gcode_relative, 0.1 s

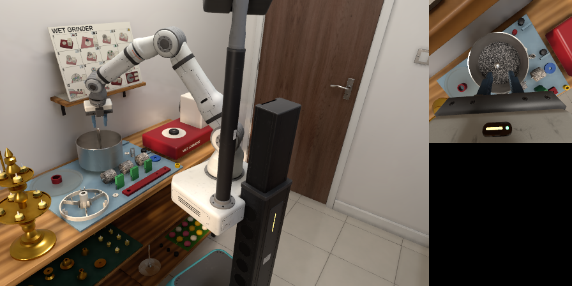R 604 263 1015, 29 -10 -95, -32 -95 0, 35. Base. Camera -656 809 1611, 62 -64 -46, -69 -72 6

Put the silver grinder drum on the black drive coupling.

G91 G1 X-0.2 Y0.8 Z0.4
